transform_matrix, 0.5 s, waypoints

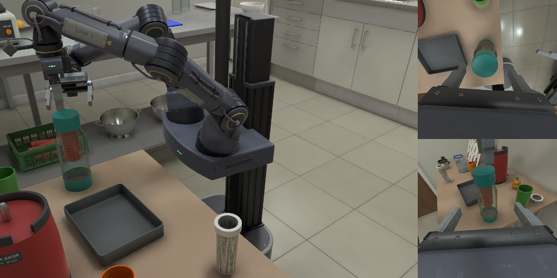R 524 36 210, 22 91 -35, 97 -24 -1, 110. L 560 163 278, 0 0 -100, -7 -100 0, 87. Base. Camera 629 1156 659, -41 -78 -48, -89 46 1
right matrix: 0.099 0.970 0.223 0.524 0.340 -0.243 0.908 0.036 0.935 -0.014 -0.354 0.210; gripper: 0.110
left matrix: 0.997 -0.075 -0.001 0.560 -0.075 -0.997 0.001 0.163 -0.002 -0.001 -1.000 0.278; gripper: 0.087
base: 0.000 0.000 0.000

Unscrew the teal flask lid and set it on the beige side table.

right matrix: 0.077 0.971 0.226 0.517 0.301 -0.238 0.923 0.097 0.951 -0.003 -0.310 0.198
left matrix: 0.978 -0.207 -0.004 0.552 -0.207 -0.978 0.001 0.170 -0.004 0.000 -1.000 0.250
